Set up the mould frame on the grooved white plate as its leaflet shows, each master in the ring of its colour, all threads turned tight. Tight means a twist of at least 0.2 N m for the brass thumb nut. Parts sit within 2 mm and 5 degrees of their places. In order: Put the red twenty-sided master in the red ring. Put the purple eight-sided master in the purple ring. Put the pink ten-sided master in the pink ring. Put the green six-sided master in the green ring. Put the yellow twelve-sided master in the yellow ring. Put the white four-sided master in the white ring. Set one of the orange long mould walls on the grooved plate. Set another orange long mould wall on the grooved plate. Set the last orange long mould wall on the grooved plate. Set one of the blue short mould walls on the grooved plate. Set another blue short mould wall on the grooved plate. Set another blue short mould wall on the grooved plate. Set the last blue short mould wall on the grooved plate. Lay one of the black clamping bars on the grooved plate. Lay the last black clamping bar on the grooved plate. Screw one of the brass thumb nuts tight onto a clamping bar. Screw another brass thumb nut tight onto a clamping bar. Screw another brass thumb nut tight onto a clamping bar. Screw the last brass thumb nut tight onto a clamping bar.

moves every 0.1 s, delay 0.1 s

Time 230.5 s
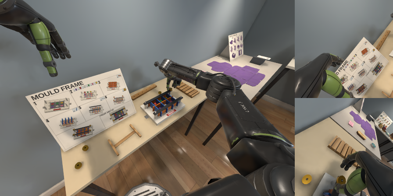C543 R546615403498600500580501559043t515515625i524573625m506573625r491540566l479539560e571561325 L441531319500600500530500405096t515512623i521394624m504394625r487393622l472396602e391517256

R511499507t500509499
R514499503t499509499
R515499498t497508499
R513499494t495506499
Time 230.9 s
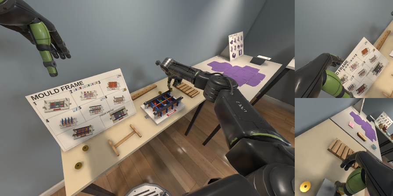C543 R549615407498600500580501559037t520521624i524573625m506573625r491540566l479539560e570561325 L441532319500600500530500405096t515512623i521394624m504394625r487393622l472396602e392517255

R509499489t493502500
R504499487t496498501
R499499487t499494501
R494499489t500493501
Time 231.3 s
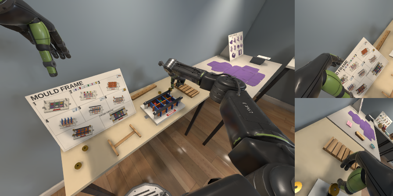C543 R553615403498600500581501559031t514527624i524573625m506573625r491540566l479539560e576562324 L441531319500600500530500405096t515512623i521394624m504394625r487393622l472396602e391517255

R489499491t500492501
R486499494t501490501
R484500499t503489501
R484499502t505489501e485497505
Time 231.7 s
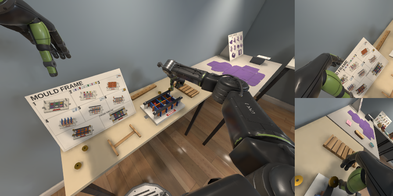C543 R550615400499600500581501559032t511526623i524573625m506573625r491540566l479539560e577562324 L441531319500600500530500405096t515512623i521394624m504394625r487393622l472396602e391517255

R483499499t509491501
R485498495501497500500t510497501
R491500495500479500500t502502500
R498499497500460500500t499505500
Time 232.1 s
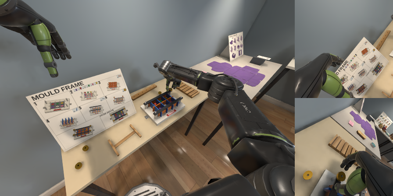C543 R544615399499600500579501561044t517514625i524573625m506573625r491540566l479539560e574562324 L441532319500600500530500405096t515512623i521394624m504394625r487393622l472396602e391517255

R502498498500451501500t498505500
R502498498500450501500e538499482
R501499499501450501500t499502500
R499499500501451501500e521497489
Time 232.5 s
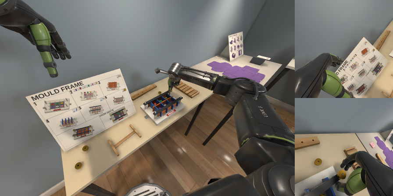C543 R543615399499600499524501597039t516519625i524573625m506573625r491540566l479539560e590562318 L441532319500600500530500405096t515512623i521394624m504394625r487393622l472396602e391517255

R499498500501456501500
R500497499501462501500
R501497499501464501500
R500499500500464501500
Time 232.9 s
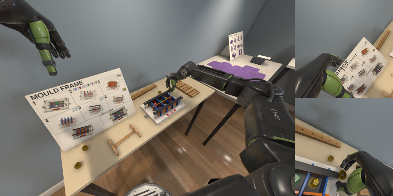C543 R543614399499600500459500591038t515520625i524573625m506573625r491540566l479539560e596561314 L441531319500600500530500405096t515512623i521394624m504394625r487393622l472396602e391517256

R499499500500464501500
R499498499501469501500
R499498498501483500500
hold
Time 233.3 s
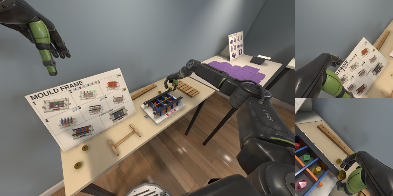C543 R543614399498600500419499559038t515520625i524573625m506573625r491540566l479539560e591565317 L441531319500600500530500405096t515512623i521394624m504394625r487393622l472396602e391517255

hold
hold
hold
hold
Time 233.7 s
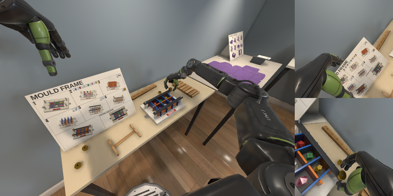C543 R543614399499600500417499555038t515520625i524573625m506573625r491540566l479539560e590565317 L441531319500600500530500405096t515512623i521394624m504394625r487393622l472396602e391517255

hold
R500499499t500504500i500498501m500496500
R501499498501500499500t500505500i500496501m500495500
R501499498t500505500i500495500m500495500
R501499499500500499500t500505500i500493500m500495500
R500498499t500505500i500493500m500495500
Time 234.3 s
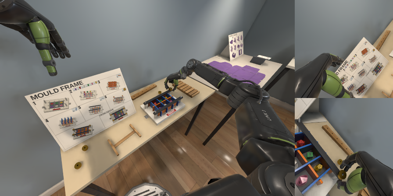C543 R544614399500600501417499555029t515525625i524569626m506569625r491540566l479539560e591565317 L441531319500600500530500405096t515512623i521394624m504394625r487393622l472396602e391517255

Rt500505500i500494500m500495500
Rt500505500i500499500m500497500
Rt500505499i499495499m500497499
Rt501517494i498489496m500492496r499500498l500501498
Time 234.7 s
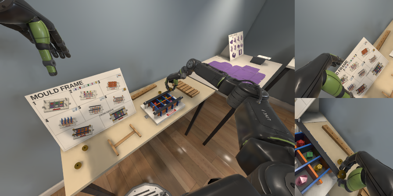C543 R544614399500600500417500555021t515529625i524565626m506565626r491540566l479539560e591565317 L441531319500600500530500405096t515512623i521394624m504394625r487393622l472396602e391517255

Rt503526489i498483494m499487493r500500497l501500497
Rm499487494r500500497l501500497
R500498499500501500500t503526490i497484495m500487495r500500497l501500497
R500498499500508500500t503526490m500487495r500500497e504495498
R500498499500515500500t503527490r500500497l500500498
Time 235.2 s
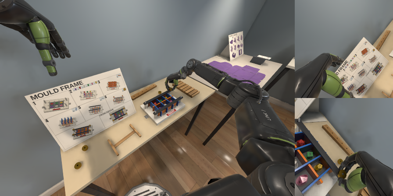C543 R544615399500600500417500556017t515531624i525563625m506563625r490540562l479539556e591565317 L441531319500600500530500405096t515512623i521394624m504394625r487393622l472396602e391517255

R500498499501518499500t504529488i497483494m499486494r500500497l500500498
R500498499501518499500m500485494l500500498
R500498499500518500500t505529488r500501498l500501498
R500498499500519500500t506529488l500501498
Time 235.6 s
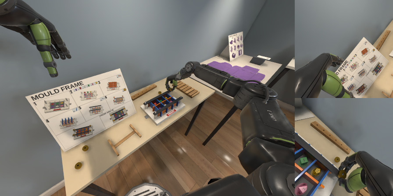C543 R544615399500600500433500574016t513531624i525562626m506563625r491540559l479540553e595563315 L441532319500600500530500405096t515512623i521394624m504394625r487393622l472396602e391517256

R500498499501519500500
R500498499501518500500t507530488m499485493r499501499l500501499
R500498500500518500500e498493502
R501498500500518500500
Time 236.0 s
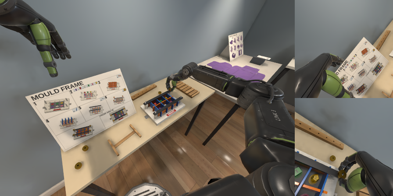C543 R544615399500600501456499590016t513531624i526561626m507564625r490541557l479541552e597561314 L441532319500600500530500405096t515512623i521394624m504394625r487393622l472396602e391517255

R501498499500511500500t509530488i495484494r500501499
hold
hold
Rt511530487r500501499
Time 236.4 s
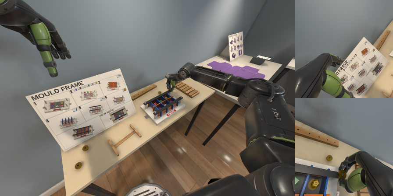C543 R544615399500600501471499596017t512531624i525562626m507563625r490542556l478541551e597560314 L441532319500600500530500405096t515512623i521394624m504394625r487393622l472396602e391517255

R501498499500502500500
R500498499500507500500
R500498499500513499500
R499498499500515499500
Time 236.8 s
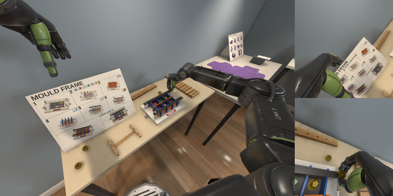C543 R544615399500600501475499597017t513531624i525563626m507563625r490543556l478541551e596560314 L441532319500600500530500405096t515512623i521394624m504394625r487393622l472396602e391517255

R499498499500516500500
R499498499500516500500
R500498499500514500500t512530487i496482493m498486494
R500498499500509500500
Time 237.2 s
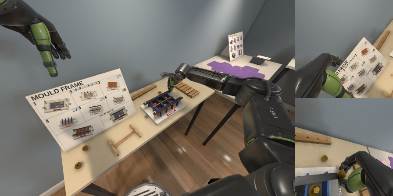C543 R544615399500600500498500600017t513531624i525562626m507563625r490543556l478541551e594560316 L441532319500600500530500405096t515512623i521394624m504394625r487393622l472396602e391517255

hold
hold
R500498499500507500500
R499498499500514500500
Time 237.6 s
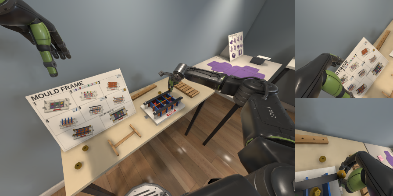C543 R544615399500600500506500600016t513531624i524562626m506562625r490543556l478541551e593560316 L441532319500600500530500405096t515512623i521394624m504394625r487393622l472396602e391517255

R499498499500516500500t513531487m500488495
R498497499500516500500e488495507
R498497499500516499500t514531487i496480492m500492496
R498497499500514499500
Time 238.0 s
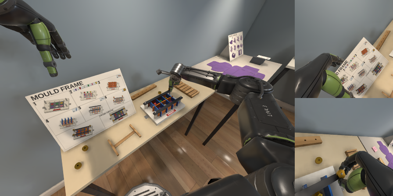C543 R544615399500600500527500596015t512531624i524563626m506559624r490543556l478541551e590558318 L441531319500600500530500405096t515512623i521394624m504394625r487393622l472396602e391517256

R498497499500509500500
hold
hold
R498498499500509500500t516531486
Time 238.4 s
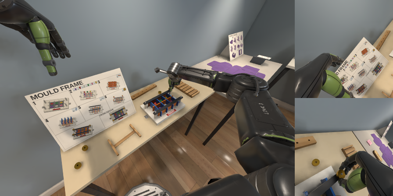C543 R544615399500600500539500592015t512531624i524563626m505559624r490543556l478541551e587558320 L441531319500600500530500405096t515512623i521394624m504394625r487393622l472396602e391517255

R498498499500517500500
R498497499500519500500
R497497500501518500500t517531486m500494497
R495497501501511500500i498479492m500499500
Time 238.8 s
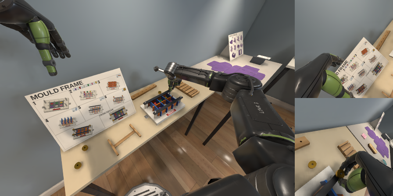C543 R545615398500600500556500583013t513532624i522563626m505555622r490543556l478541551e583558322 L441531319500600500530500405096t515512623i521394624m504394625r487393622l472396602e391517256

R495497502
hold
hold
Rt512523491i499484494
R495496503t504508498i500494498
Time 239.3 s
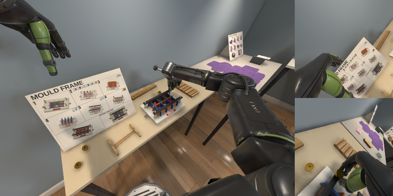C543 R545615399501600500564500577012t513532624i522563626m505555622r490543556l478541551e580559323 L440531320500600500530500405096t515512623i521394624m504394625r487393622l472396602e391517256

Rt500499500i500501500m500501500
R495496502500497500500t501497500i499504500m500504500
R495497501500481500500t502496500i499506500m500506500
R496498500500464501500t504491500i500511500m500515501r500498504l500500503
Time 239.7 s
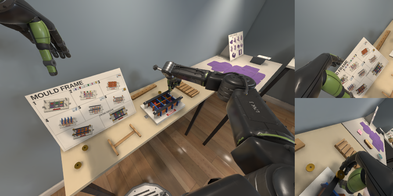C543 R544614399501600500560500580020t511527624i522566626m505559623r490543556l478541551e580558323 L440531320500600500530500405096t515512623i521394624m504394625r487393622l472396602e391517256

R499498498500457501500t504491500i501507500m501516502r500499504l500499503e532497485
R500498497499456500500t503494500m501514502r500498507l501498506
R500499498499457500500t501499500m501504501
R500500499500458501500m500498500r500500504l500500503
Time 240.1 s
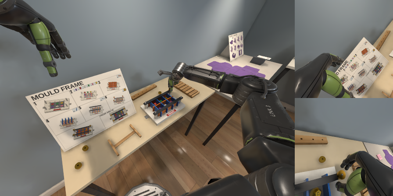C543 R543615399501600499500501600041t515519624i523574626m506576625r490541562l479540556e592558317 L441531319500600500530500404096t515512623i521394624m504394625r487393622l472396602e391517256

R501499499500460501500m500497500r500500502l500500502
R501499499500462501500r500500502
R500499499500463501500
R499499498500463501500r500500501l500500501
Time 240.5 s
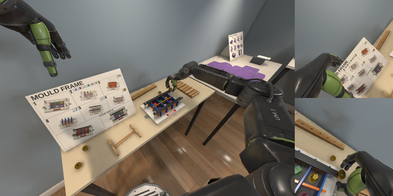C543 R544615399500600500444500583039t515520624i523574626m506574625r490540565l479539559e596561314 L441531319500600500530500405096t515512623i521394624m504394625r487393622l472396602e391517255

R499499498500466501500r500500501
R499499499500480500500
hold
R500498498500499500500
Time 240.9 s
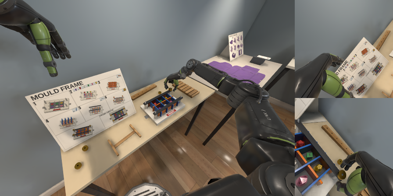C543 R544615399500600500417500556039t515520624i523574626m506574625r490540566l478539560e591565317 L441531319500600500530500405096t515512623i521394624m504394625r487393622l472396602e391517255

hold
hold
hold
R500499499501500499500t500504500i501494499m500496500
R500499499
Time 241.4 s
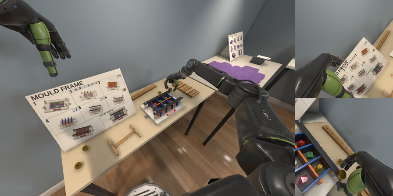C543 R544615399500600500417500555039t515520624i523574626m506574625r490540566l478539560e591565317 L441531319500600500530500405096t515512623i521394624m504394625r487393622l472396602e391517255

R500499499t500504500i500494500m500496500
Rt500503500i500496500m500496500
Rt500503500i500496500m500496500
Rt500503500i500495500m500496500
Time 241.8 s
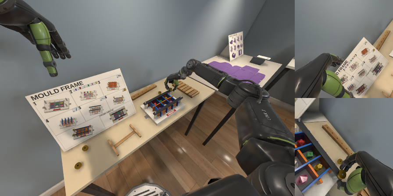C543 R544615399500600500417500555029t515524624i524567625m506569625r490540566l478539560e591565317 L441531319500600500530500405096t515512623i521394624m504394625r487393622l472396602e391517255

Rt500503500i499500500m500496500
Rt500503500i500501500m501500500
Rt500504500m500501500
Rt500501500i500498500m500498500
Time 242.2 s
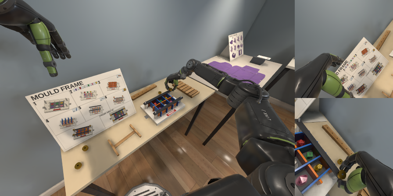C543 R544615399500600500417500555023t516528624i524566625m506566625r490540566l478539560e591565317 L441531319500600500530500405096t515512623i521394624m504394625r487393622l472396602e391517255

Rt500510497i499493498m500493498r500500498l501500498
R499499499500501500500t501515495i499490497m500490496r500500497
R500499499500508500500t501517494i498490497m499490496l501500497
R500498499500515500500t502518494i498490497m499490496r500500497e509493495
R500498499501518500500t502519493i498489497m499490496r500500497l501500498
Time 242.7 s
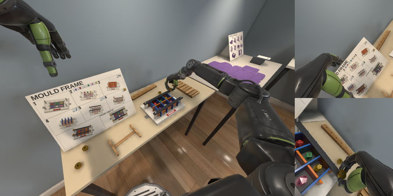C543 R544615399500600500420500560018t515531623i524564625m506564625r490540564l479539557e592564317 L441531319500600500530500405096t515512623i521394624m504394625r487393622l472396602e391517255

R500498499501518500500t504521493i498488497m500489496r500500497l500500498
R500498500500518500500t506524491i498487496m500488495r500500497l500500498
R500498500500517500500t507526490i497485495m500486495l500500498
R500498499501511500500t508527489m500487495r500501497l500501498
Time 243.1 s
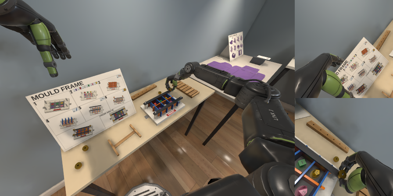C543 R544615399500600500438500579017t512531623i524563625m506563625r490540560l479539555e596562315 L441532319500600500530500405096t515512623i521394624m504394625r487393622l472396602e391517256

Rt509527489l500501498
R499498499500501500500l500501498
R499498499t510527489m499487494r499501499
hold
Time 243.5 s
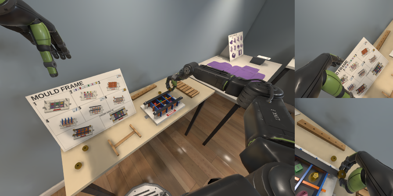C543 R544615399500600501446499584016t511531623i524563625m507563625r490541557l479541552e596561314 L441532319500600500530500405096t515512623i521394624m504394625r487393622l472396602e391517255

hold
Rt511527489r500501499l500501499
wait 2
R499498499500508500500t512528488r500501499
R499498499500516500500
R499498499500519500500
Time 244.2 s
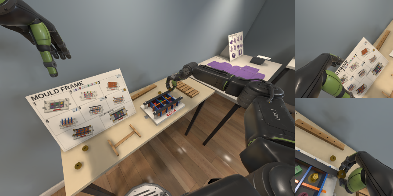C543 R544615399500600501453499588016t512531623i524563625m507563625r490543556l478542551e596561314 L441532319500600500530500405096t515512623i521394624m504394625r487393622l472396602e391517255

R498498498500518500500
R498498498500511500500t514528488i497485494
Rt515527489i496483494m499490496
R497498498500501499500
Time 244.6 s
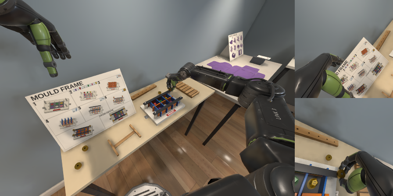C543 R544615399500600500471500596015t511532623i525564625m506561624r490543555l478542551e596560314 L440532319500600500530500405096t515512623i521394624m504394625r487393622l472396602e391517255

hold
R497498498500501500500t516527488i496482493
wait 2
Rt512521492i497486495m500494497
Rt505507498i499495499m500498499
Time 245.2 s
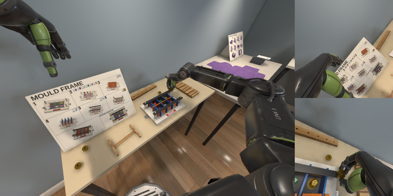C543 R544615399500600501472500596015t511532623i525564625m505560624r490543555l478542551e596560314 L440532319500600500530500405096t515512623i521394624m504394625r487393622l472396602e391517255

Rt500499500i500501500m500501500
Rt500497500i500503500m500503500
Rt501495500i500505500m500505500
Rt504489501i500510500m500511501r500498504l500498504
Rt505489501i499507500m501512501r500499503l500499503
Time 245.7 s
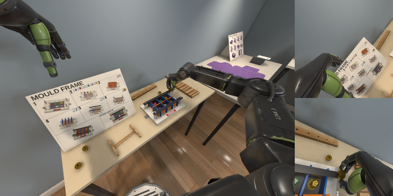C543 R544615399500600500472500596025t510527623i525568626m505565624r490543556l478542551e596560314 L440532319500600500530500405096t515512623i521394624m504394625r487393622l472396602e391517255

Rt504494501m501508501r500498506l501498506
Rt502499501i499500500m501502500l501499503
Rm500499500l500500502
R500497499r500500502l500500502e499496501
